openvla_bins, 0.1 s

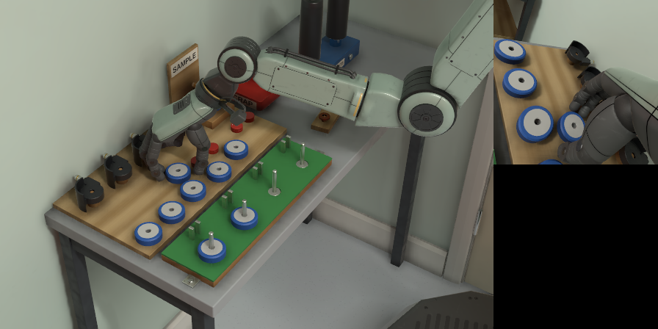R -132 8 1604, 0 77 64, -100 6 -7, 55, tips 19 19 149, 31 93 150, 8 93 150, -13 49 80. Base. Camera 1071, 0 -77 -64

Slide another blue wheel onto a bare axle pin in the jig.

128 128 128 128 128 128 100 128 130 128 128 126 128 128 125 128 128 128 128 128 128 128
